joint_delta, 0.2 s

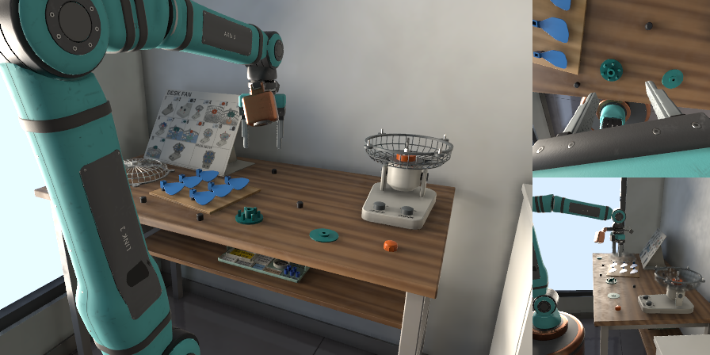R joints 19 -15 114 0 81 159, 473 -143 204, 0 0 -100, 3 -100 0, 73. Base. Camera -497 -293 441, 94 14 -32, 14 -99 0

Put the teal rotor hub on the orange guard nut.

R461485582504436537500 B500500500
